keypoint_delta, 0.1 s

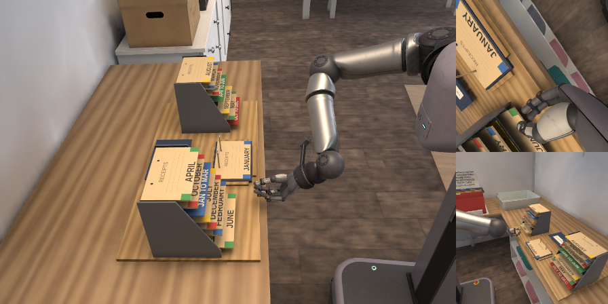R 39 723 725, -100 1 5, 2 99 13, 11, tips 12 28 104, 20 51 105, 5 51 105, -8 34 55. Base. Camera 1561, -4 64 77, 100 6 0

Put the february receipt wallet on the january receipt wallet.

R467469451499544505513551501t500501499i500500500m500500500r500500500 B500500500
